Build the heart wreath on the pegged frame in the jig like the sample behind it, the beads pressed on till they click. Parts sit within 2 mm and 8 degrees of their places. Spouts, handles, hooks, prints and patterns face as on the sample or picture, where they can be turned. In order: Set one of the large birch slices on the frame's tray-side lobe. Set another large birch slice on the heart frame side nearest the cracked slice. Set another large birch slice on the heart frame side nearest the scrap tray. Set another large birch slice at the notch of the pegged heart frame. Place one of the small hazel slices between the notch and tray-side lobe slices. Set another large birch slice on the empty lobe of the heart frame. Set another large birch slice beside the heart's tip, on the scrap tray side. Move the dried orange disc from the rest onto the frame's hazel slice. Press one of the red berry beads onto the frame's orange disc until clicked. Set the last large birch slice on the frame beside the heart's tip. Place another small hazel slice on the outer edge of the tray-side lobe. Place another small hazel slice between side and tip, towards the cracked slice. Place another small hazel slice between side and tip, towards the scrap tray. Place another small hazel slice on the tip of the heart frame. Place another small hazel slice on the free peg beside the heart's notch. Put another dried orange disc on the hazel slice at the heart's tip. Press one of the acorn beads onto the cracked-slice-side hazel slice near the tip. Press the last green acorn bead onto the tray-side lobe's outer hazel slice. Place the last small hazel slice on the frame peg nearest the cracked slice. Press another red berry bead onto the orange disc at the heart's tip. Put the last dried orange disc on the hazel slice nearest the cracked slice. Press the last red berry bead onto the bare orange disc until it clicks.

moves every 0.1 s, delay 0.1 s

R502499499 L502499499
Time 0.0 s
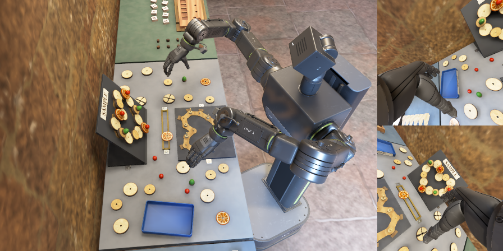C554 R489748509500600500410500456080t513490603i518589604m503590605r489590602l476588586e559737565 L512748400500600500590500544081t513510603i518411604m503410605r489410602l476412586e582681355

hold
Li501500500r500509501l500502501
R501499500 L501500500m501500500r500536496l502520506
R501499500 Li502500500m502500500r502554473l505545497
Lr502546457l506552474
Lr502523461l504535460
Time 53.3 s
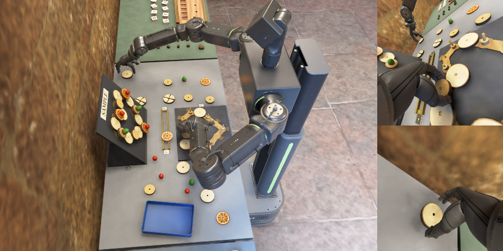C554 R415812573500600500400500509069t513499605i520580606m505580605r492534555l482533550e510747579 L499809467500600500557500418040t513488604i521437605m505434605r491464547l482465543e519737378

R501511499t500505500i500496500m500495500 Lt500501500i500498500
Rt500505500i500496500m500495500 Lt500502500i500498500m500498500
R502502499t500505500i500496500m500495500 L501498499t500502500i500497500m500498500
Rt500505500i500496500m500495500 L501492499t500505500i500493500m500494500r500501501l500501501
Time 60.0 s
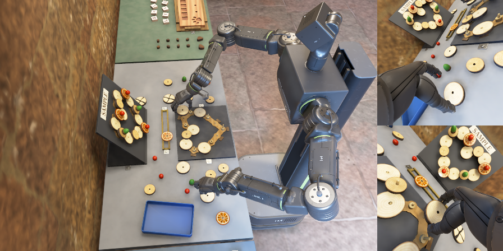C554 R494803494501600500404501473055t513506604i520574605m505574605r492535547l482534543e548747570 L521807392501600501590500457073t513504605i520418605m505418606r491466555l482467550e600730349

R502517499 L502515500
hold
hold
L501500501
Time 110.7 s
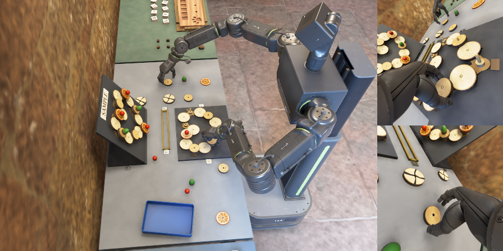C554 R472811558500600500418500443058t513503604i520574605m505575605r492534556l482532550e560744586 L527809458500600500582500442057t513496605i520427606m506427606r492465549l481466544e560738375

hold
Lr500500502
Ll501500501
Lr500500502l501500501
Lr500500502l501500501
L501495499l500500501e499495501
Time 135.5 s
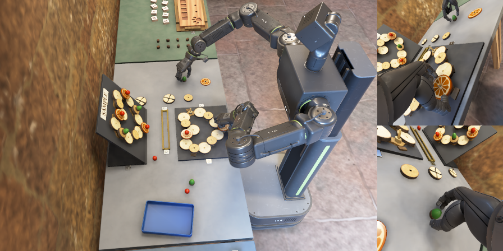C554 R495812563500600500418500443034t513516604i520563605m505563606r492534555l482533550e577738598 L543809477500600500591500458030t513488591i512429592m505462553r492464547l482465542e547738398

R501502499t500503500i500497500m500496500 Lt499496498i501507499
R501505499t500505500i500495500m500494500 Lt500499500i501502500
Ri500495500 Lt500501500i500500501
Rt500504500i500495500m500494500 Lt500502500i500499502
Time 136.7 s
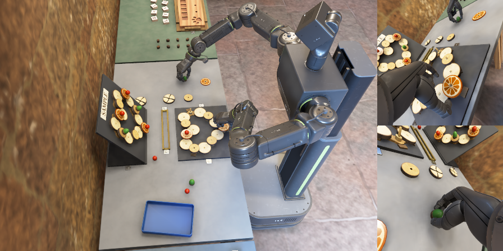C554 R495814563500600500418500443017t512521605i520551605m505552606r492534555l482533550e577738598 L539801471500600500591500458041t513497598i513424599m505463559r492466553l482467547e550730390

R501493499i499495498r500500497 L468494439
R502486498i499494498m500492497l501500498 L467498436l500500501
R503470494r500500498 L466499436m500500501r500500501e540487454
R507458486t501515496i499493498r500500498l500500498 L467499436
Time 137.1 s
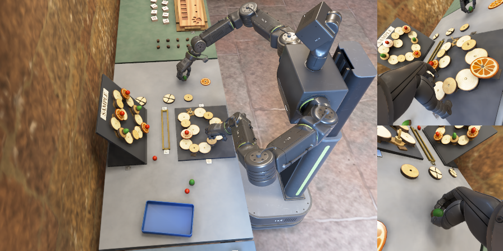C554 R495810562500600500418500443016t513523605i520551605m505552606r492534552l483533547e578736598 L528799450500600500591500458041t513498598i513424599m505464562r492466555l482467549e562725372

R514458470r500500498l500500498 L467499436e538495466
R521466455t501517495m500490496r500500498 L467499436e537500469
R526481442t501519494i499492497r500500498l500500498 L467500435e533505475
R529491436m499489495r500500498 L466500435e526504482
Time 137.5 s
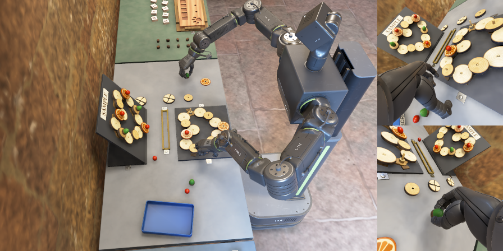C554 R500799550500600500418500443016t513523605i520551605m506552606r492534550l482533545e581734600 L517799429500600500591500458041t513498598i513424599m505463562r492466555l482467549e575724361

R530497433r500501498l500501498 L468501439e520506487
R530499433t502519494e480501491 L470503444e514505491
R530499433e475502488 L478507457
R530499434 L486508471
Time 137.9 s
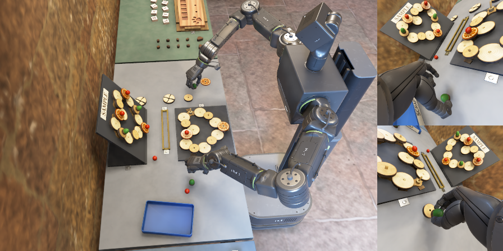C554 R510798528500600501418500443015t513523605i520550605m505552605r492534548l482534543e575734597 L507800411500600501591500458041t513498598i513424599m505463562r492466555l482467549e581726357

R530499434r500501499l500501499 L494507485
R530500435
R529501437 L500501499
R527504442
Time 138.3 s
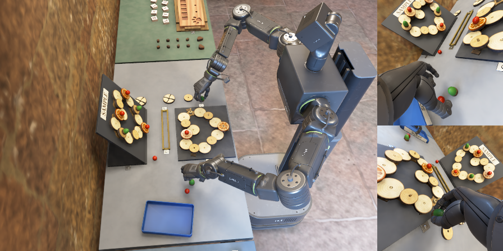C554 R519798507500600501418500443014t514523604i520550605m505552606r492535547l482535543e564737590 L505802407500600500591500458041t513498598i513424599m505463562r492466555l482467549e581726357

R521506456e470512472
R514509471499499500500
R508507486
hold
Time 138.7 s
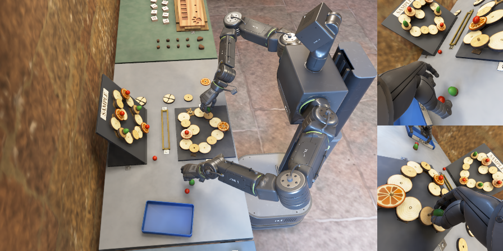C554 R525801495500600500418500443014t514523604i520550605m505552606r492535547l482535543e556741582 L505803407500600500591500458041t513498598i513424599m505463562r492466555l482467549e581726357

R502501499t499518494r499501500
hold
hold
hold
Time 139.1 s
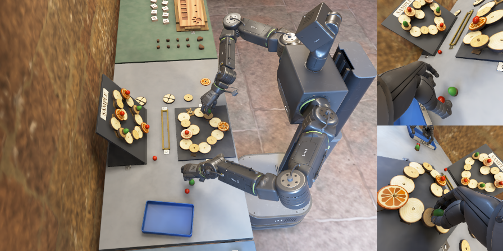C554 R525801494500600500418500442014t513523604i520549605m505552606r491536547l482535543e556741582 L505802407500600500591500458041t513498598i513424599m505463562r492466555l482467549e581726357

hold
R500500502 L501499502
hold
hold
R501499501
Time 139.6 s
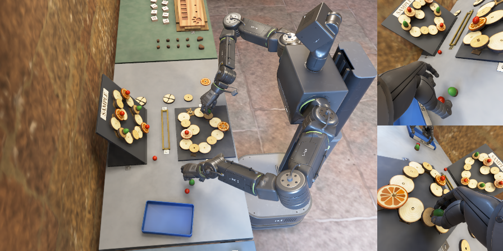C554 R525801495500600500418500442014t513523604i520549605m505552606r491536547l482535543e556741582 L505802407500600500591500458041t513498598i513424599m505463562r492466555l482467549e581726357

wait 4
Ri498494498m500488494
hold
hold
Lt500500501
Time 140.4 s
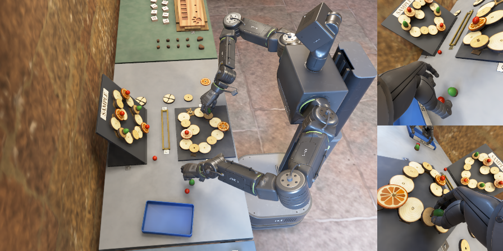C554 R525801495500600500418500442015t513523604i520550605m505552605r491536547l482535543e556741582 L505802407500600500591500458041t513498598i513424599m505463562r492466555l482467549e581726357

Lt500503503i502496503m500499509
Lt502508505i504491505m499489528
Lt501511505i505491505m499463540
Lt502510503i505494503m500451533
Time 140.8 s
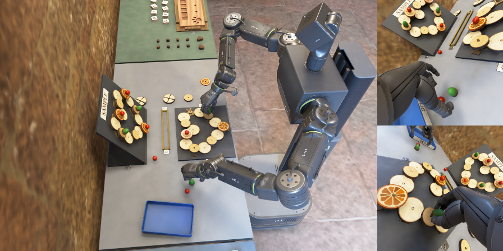C554 R525801495500600500418500442015t513523604i520550605m505552605r491536547l482535543e556741582 L505802407500600500591500458057t514505603i516415604m504455589r492466555l482467549e581726357

Lt499505500i504498501m501458516
Lt499502500i502497500m501476503
hold
hold
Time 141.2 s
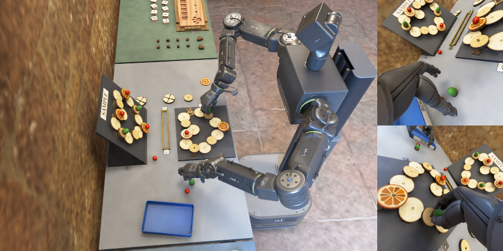C554 R525801495500600500418500442015t513523604i520550605m505552605r491536547l482535543e556741582 L505802407500600500591500458081t513511603i520411604m505411606r492466555l482467549e581726357

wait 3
R501500500 Lt500492501i500506501m500503499
R501501499 L501501500t500487501i500511501m500508499
R501503498t498518494 L501503500t500485501i500514501m500511500
R501504498 L501505500t500487500i500512500m500513500
R501504499 L501506501t499488500i500512500m500513500
